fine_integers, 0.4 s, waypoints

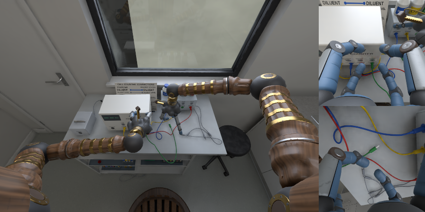R 654 -80 953, 1 0 -100, 44 -90 0, 24, tips 0 -22 162, 146 0 158, 0 22 163, -146 0 157. L 569 107 1071, 82 -1 -58, 40 -70 59, 56, tips 0 38 179, 38 0 179, 0 -38 179, -38 0 179. Base. Head 0 50. Camera 114 1 1745, 64 0 -77, 0 -100 0
65392,-7956,95285,30594,7013,72,2389,0,-2171,16242,14593,-2,15761,-38,2178,16291,-14601,12,15725,56877,10663,107051,23149,9611,11940,5591,0,3777,17876,3823,33,17859,7,-3774,17905,-3762,-17,17879,0,0,0,13,8743

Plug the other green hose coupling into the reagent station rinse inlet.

66392,-7955,90285,30225,8470,22,2567,0,-2256,16317,14621,-8,15735,-53,2244,16303,-14609,12,15716,54882,6660,106051,23140,9627,12079,5668,0,3771,17877,3792,41,17847,8,-3761,17909,-3784,-50,17860,-77,6,0,17,8745
